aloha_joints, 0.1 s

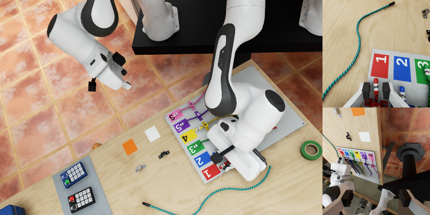R joints -5 -11 -6 141 39 56 22, 517 -363 1019, 11 53 -84, -82 -44 -38, 80. L joints 70 64 -53 87 108 38 100, 741 -30 858, 46 -49 -75, -72 -69 1, 22. Camera 1003 -4 1793, -43 -24 -87, -13 97 -21
[1.221, 1.122, -0.923, 1.520, 1.881, 0.669, 1.737, 0.27, -0.083, -0.188, -0.096, 2.464, 0.685, 0.976, 0.388, 1.00]

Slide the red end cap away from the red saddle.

[1.209, 1.137, -0.907, 1.508, 1.905, 0.656, 1.715, 0.27, -0.084, -0.189, -0.097, 2.465, 0.685, 0.976, 0.387, 1.00]
